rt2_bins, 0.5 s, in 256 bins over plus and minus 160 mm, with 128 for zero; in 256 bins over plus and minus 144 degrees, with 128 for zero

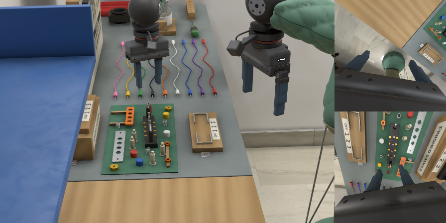R 718 -207 142, 0 0 -100, 100 -1 0, 46. L 632 226 264, 0 0 -100, 0 -100 0, 110. Camera 1232 1108 790, -35 -81 -47, -91 41 -2

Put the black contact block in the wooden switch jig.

0 141 159 81 128 128 113 149 128 129 128 128 128 128 0
